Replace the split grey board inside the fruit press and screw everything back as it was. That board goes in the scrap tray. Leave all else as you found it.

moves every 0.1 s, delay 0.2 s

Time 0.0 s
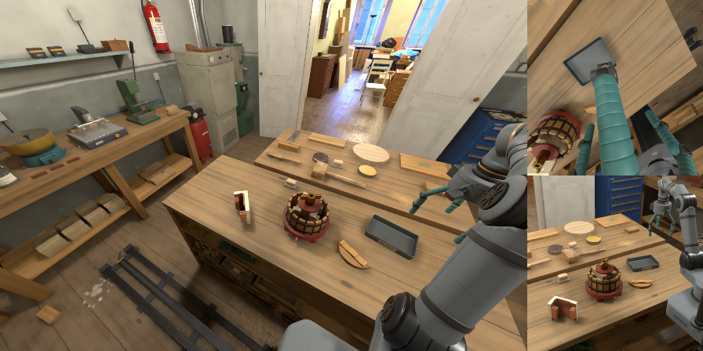C541 R643624332500600500587500451128e602554290

hold
B500505500
B500518500
B500534500
B500544500
B500542501
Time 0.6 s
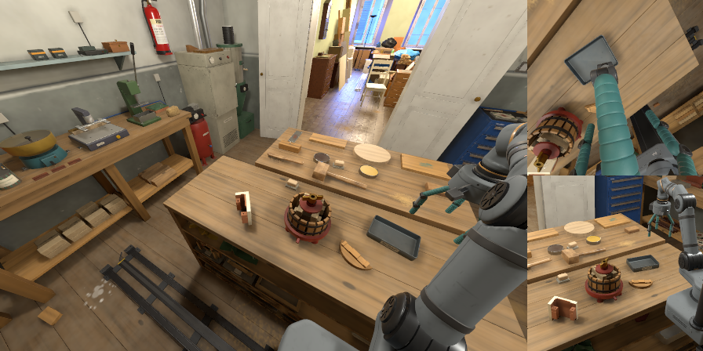C541 R642624332499600500587501451128e600554291

B500531501
B500514500
hold
hold
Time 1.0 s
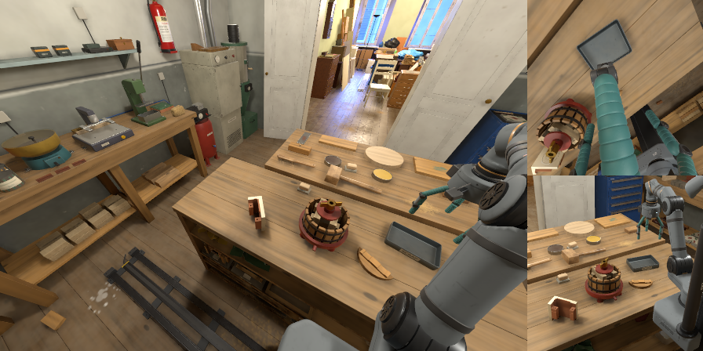C542 R643623332500600499587500451128e603554289

hold
hold
hold
hold
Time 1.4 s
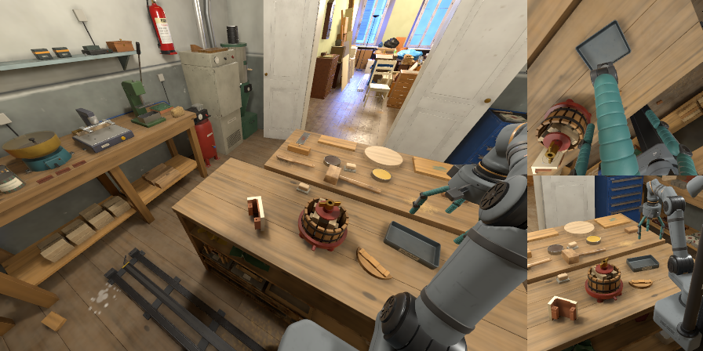C541 R643624332500600500587500451128e601554290

hold
R487501506500500500460
R472501513501499500460
R459501519501499499460
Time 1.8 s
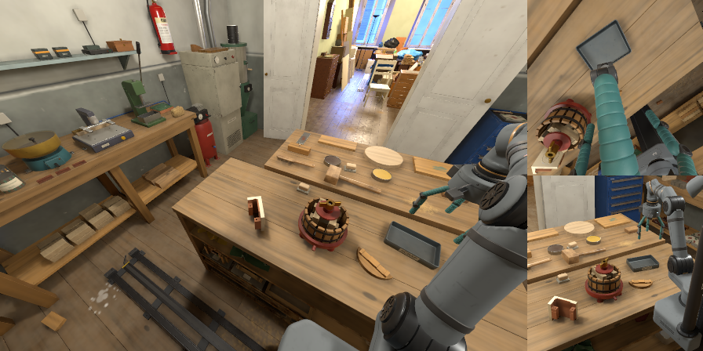C541 R641624333499600500587500451128e600554291

R454502521500499499460
R452502522500499500460
R452502522500499501460
R452502522500500501460
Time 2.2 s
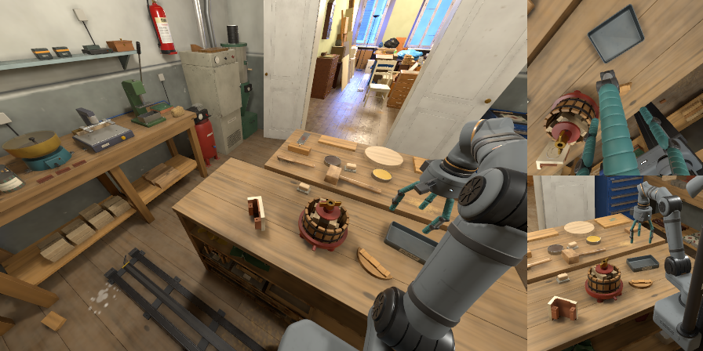C541 R622625342500600500588500452097e589551292

R452502522500500500468
R452502522500499500500
R452502522
R452502522
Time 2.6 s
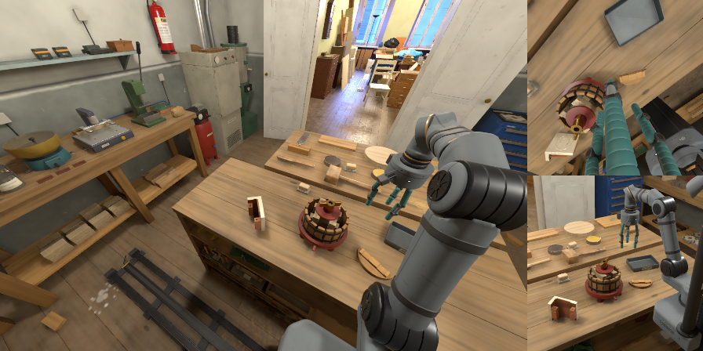C541 R604626350501600500588500452065e581551296

R452502522500499501500
R452502522
R453502522
R459502519501499500500
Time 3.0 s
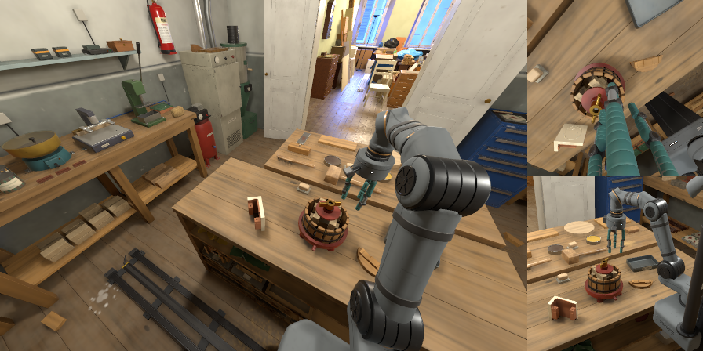C541 R581627361500600500588500453056e569552303

R467502515
R482501508
R495500503
hold
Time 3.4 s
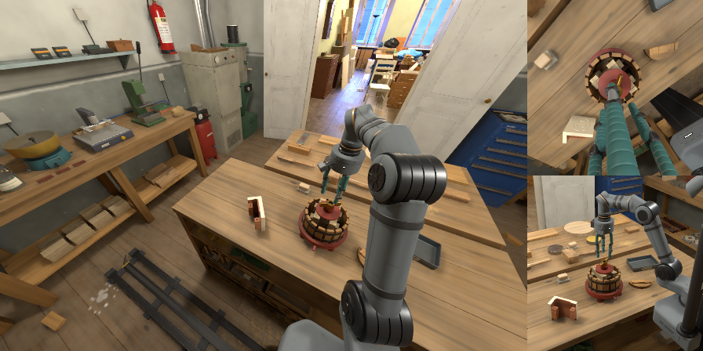C541 R567627367501600500589500454056e562554308

hold
hold
hold
R504511497
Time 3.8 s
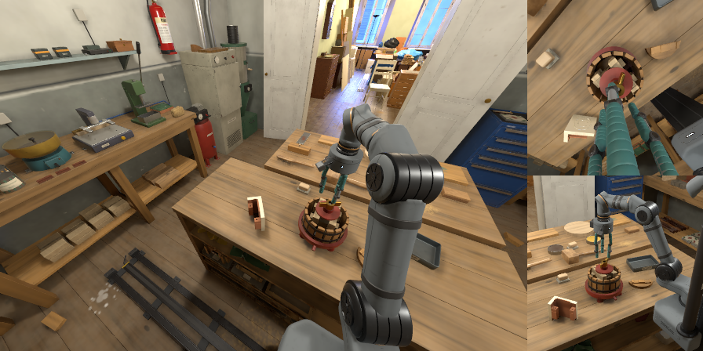C541 R567627368500600501589500454056e562554309

R508521496499501500500
R507524497
R503523499
R500521499
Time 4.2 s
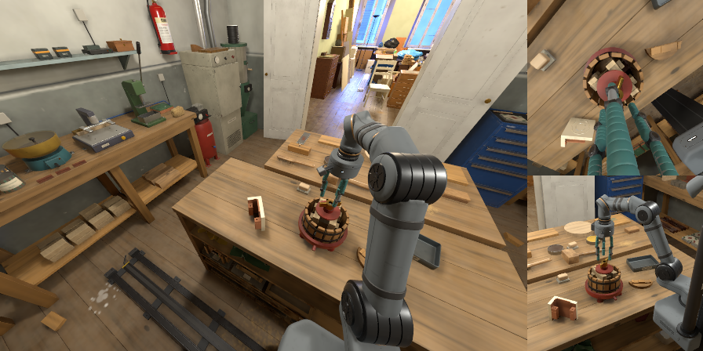C541 R569633367500600500588500453056e562554308

R500519499
R500511500501500500500
hold
hold
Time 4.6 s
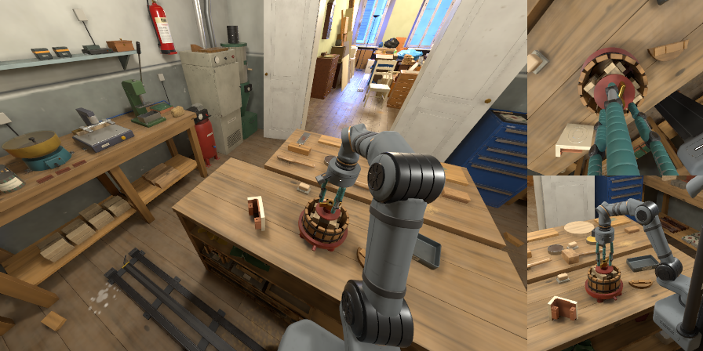C541 R570642366500600500588500453056e563554309

R500500500500500500460
R500500500500500500460
R500500500500500500460
R500500500500500500460
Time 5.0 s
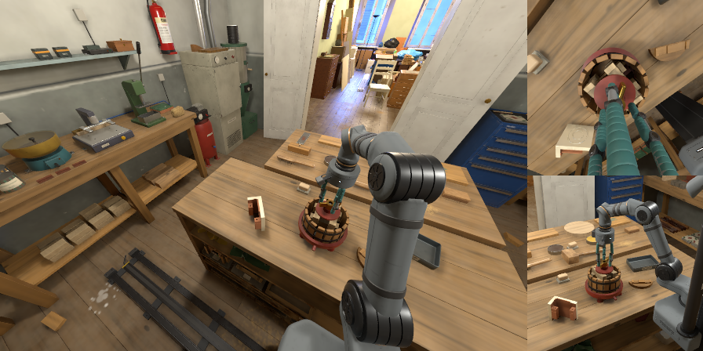C541 R570642366500600500588500453050e563554309

R500500500500500500460
R500500500500500500465
hold
hold
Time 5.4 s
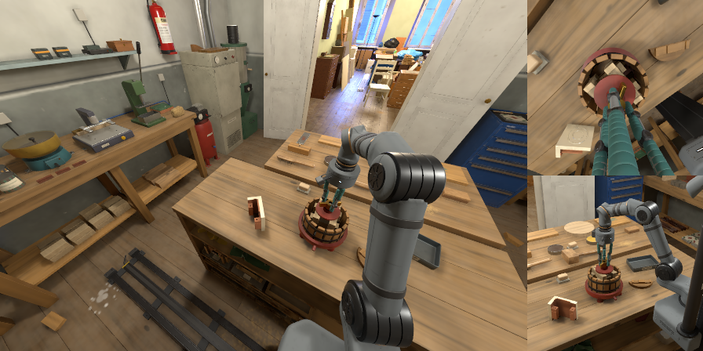C541 R570642366500600500588500453034e563554309

hold
hold
R500500500500477500500
R500500500500454500500
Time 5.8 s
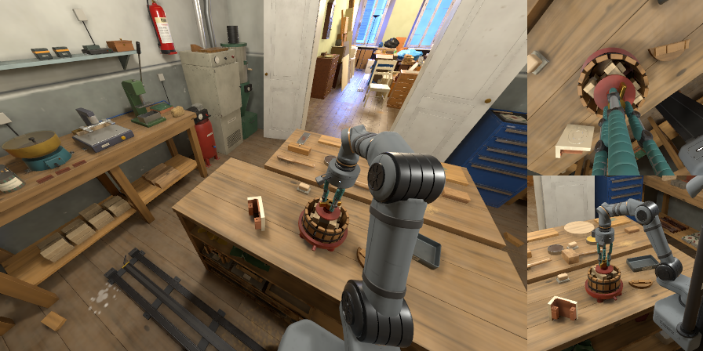C541 R570642366500600500588500453033e563554309

R500500500500445500500
R500500501500445500500
R500500501500445500500
R500500501500448500539
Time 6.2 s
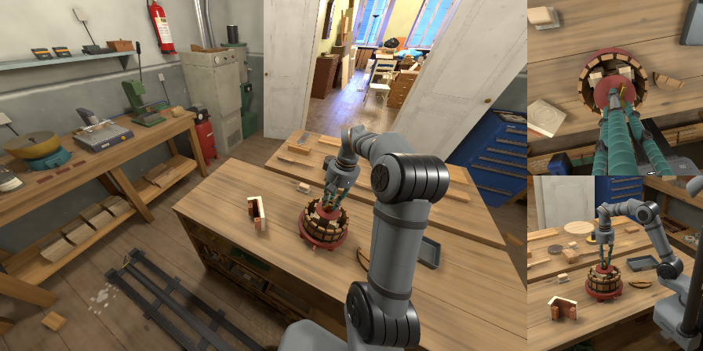C541 R570642366500600500597500525033e565555309

R500500501500467500500
hold
R500500500500499500500
hold
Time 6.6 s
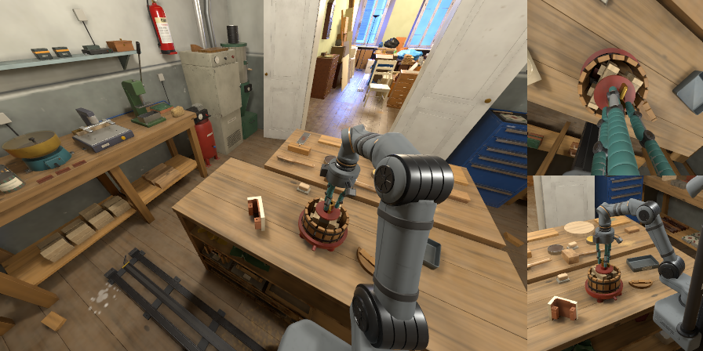C541 R570642366500600500573500568043e566555309

hold
R500500500500500500500
hold
R498500503500501500529
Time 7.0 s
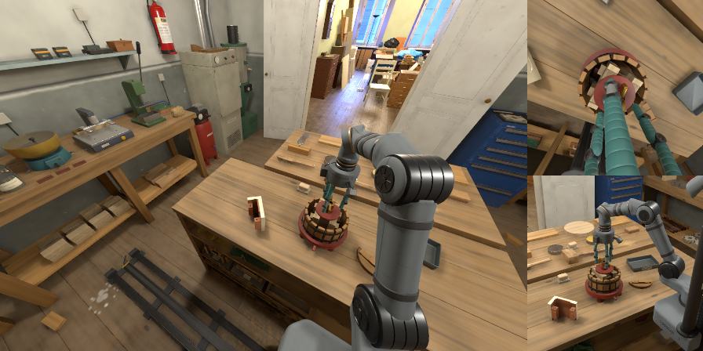C541 R570642366500600500573500568072e566555309

R491500519500504500500
R482500535500507500500
R476502536500509500500
R473503527500510500500
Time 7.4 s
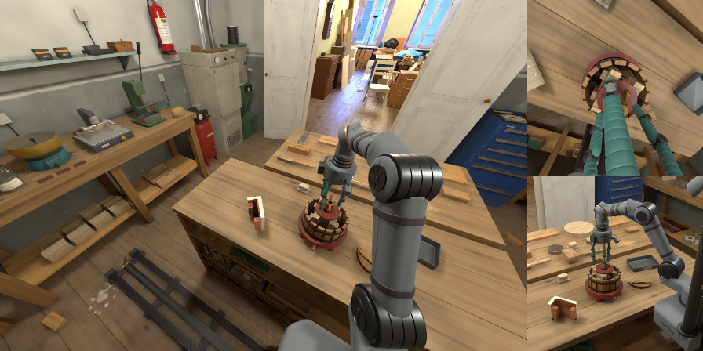C541 R566641374500600500577500564084e564559316

R473501515501510500500
R471500506502509500500
R473500494501509500500
R479500484500510500500
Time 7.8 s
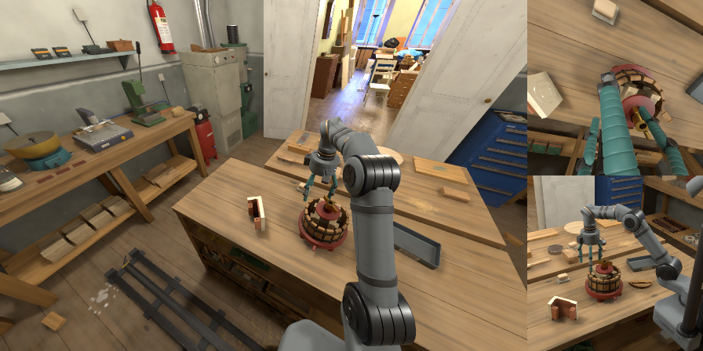C541 R556642381500600499584500554102e558565323

R490499477500510500500
R501499473500510500500
R513499475500509500500
R523499480500509501500
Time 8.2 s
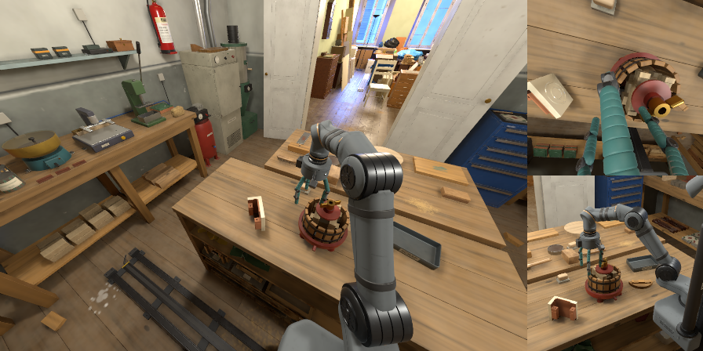C541 R550642373500600500592499539101e555558315

R531500490500510501500
R535500500499510500500
R533500512499510500500
R528500522500510500500
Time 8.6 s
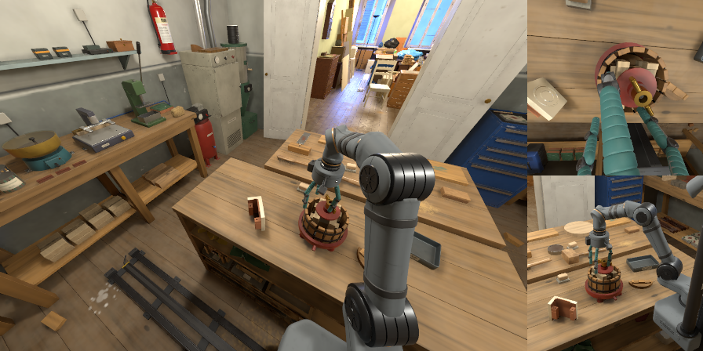C541 R561642368500600501597500526100e561555310

R519500530500509499500
R509500534500509499500
R496500533500509500500
R485500529501509500500
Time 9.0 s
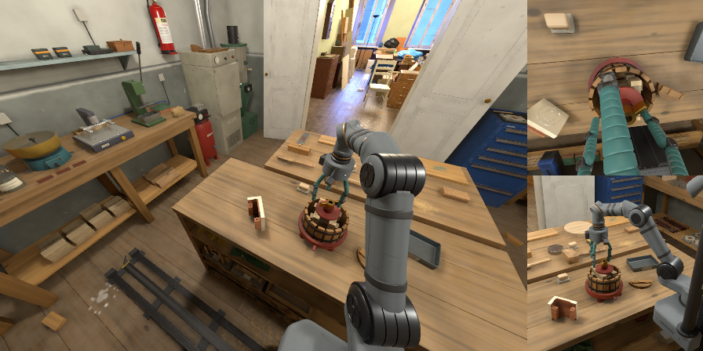C541 R570642379500600499599500511101e565563321

R477500519501509499500
R472499509501509499500
R473499496501509500500
R478499486501509501500
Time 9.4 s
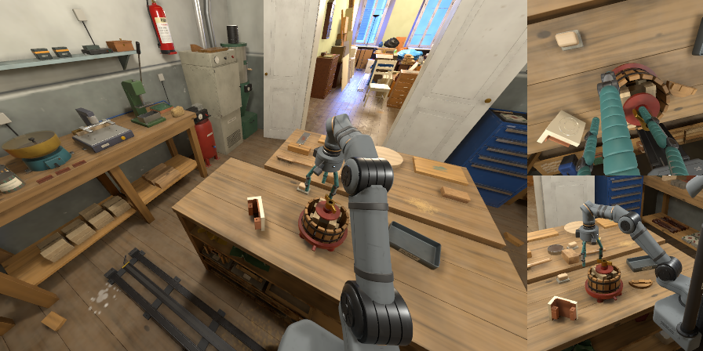C541 R562642387500600499600500497101e559571329

R488499477501510500500
R498499472500510500500
R510499471499510500500
R521499475499509501500
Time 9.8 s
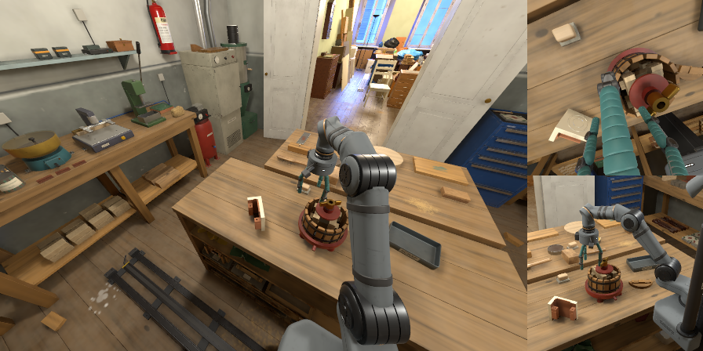C541 R556642379500600501599500483101e557562320

R531499484500510501500
R536499493500510500500
R535500505499509500500
R532500516499509500500
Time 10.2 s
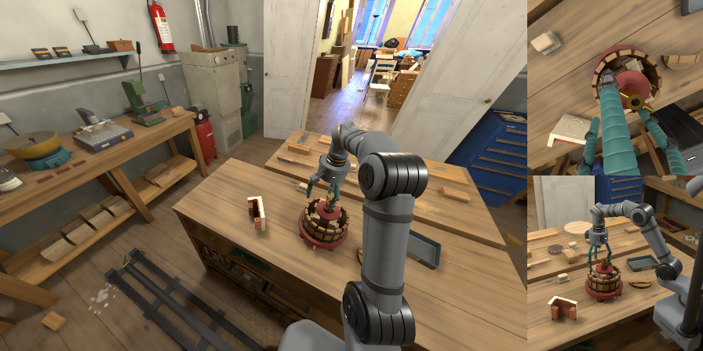C541 R567641372500600501595501469101e563557313

R525501526499509499500
R515501530500509499500
R500500531501509499500
R490499528501509499500
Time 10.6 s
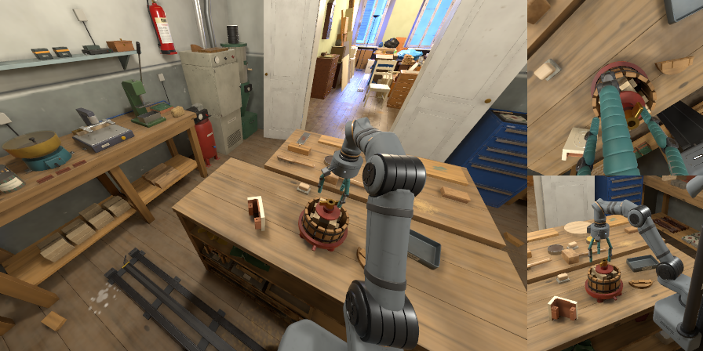C541 R577641379499600499590500457102e568563320

R480499521501509500500
R476500512501509500500
R483500505
R492499502501502500500
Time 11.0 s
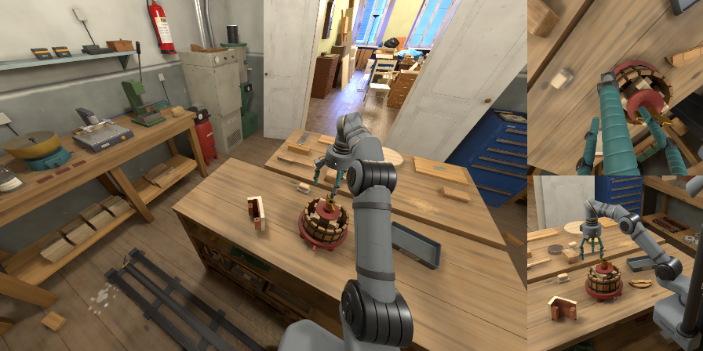C541 R572641389500600500582500443101e564574331

hold
R500500500500500500500
hold
R499500499500501500500
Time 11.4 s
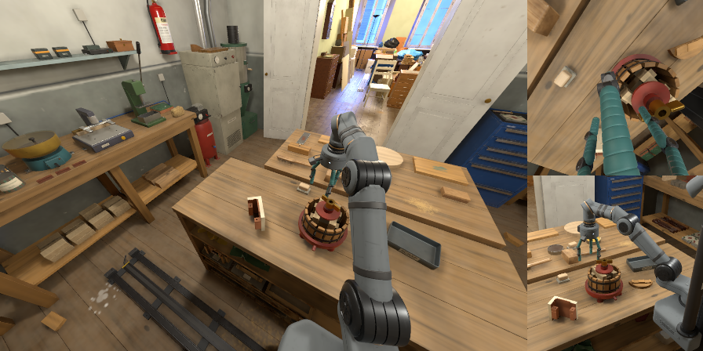C541 R570641390500600500581500442101e563574331

R491500493500504500500
R483499485500507500500
R483499476500509500500
R492499470500510500500
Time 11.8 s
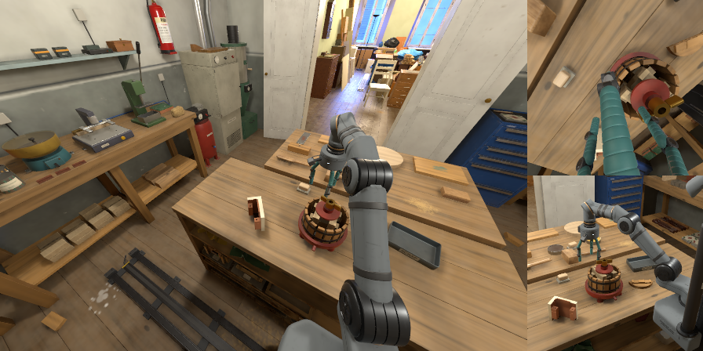C541 R567641388500600500579500439101e562572330

R507500468499510500500
R519499470499510500500
R528499478499510500500
R533499486499509500500
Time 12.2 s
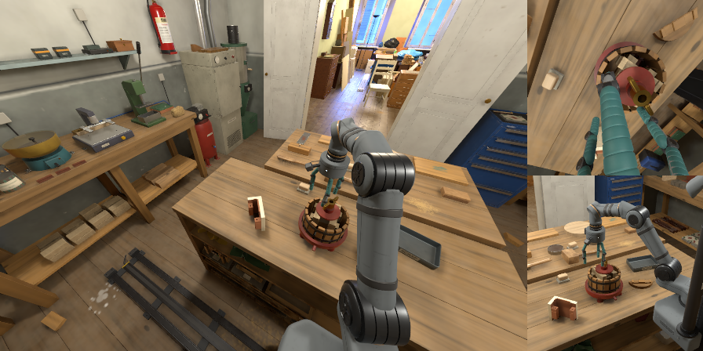C541 R568641375500600501568500427100e562559316

R536500498499509500500
R534501509499509500500
R527501519500510500500
R517500526500510500500
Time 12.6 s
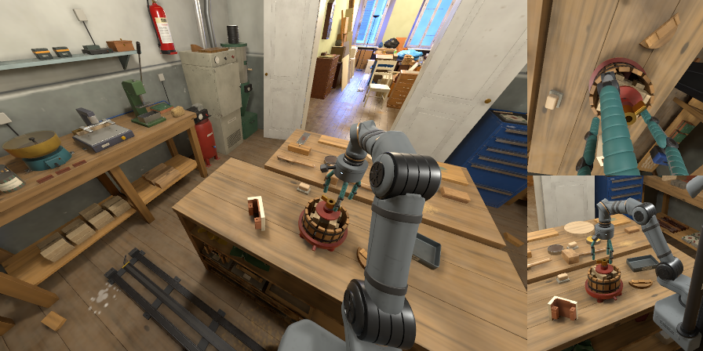C541 R581640373500600500557500418102e569559316

R505499529500509500500
R494500527501509499500
R482500520501509499500
R474499511501509500500
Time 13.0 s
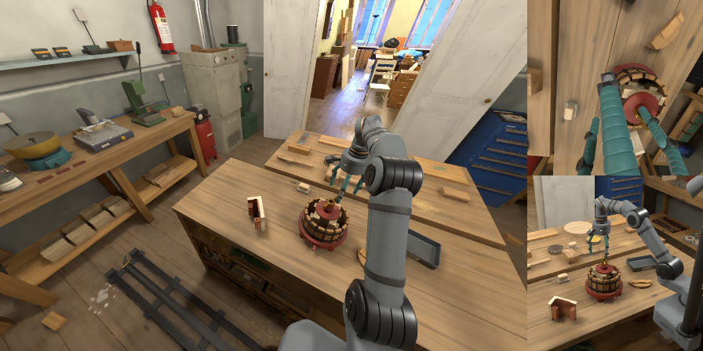C541 R585640383500600500544500410102e572570326

R472499500501510500500
R474499489500510500500
R480499477500510500500
R489499469500509500500
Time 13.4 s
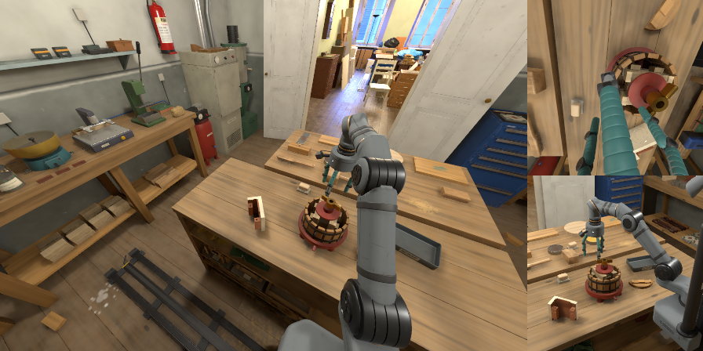C541 R576640385500600500533500406101e567570327

R501499465500509500500
R512499466500510500500
R523500472499510501500
R530500480499509501500
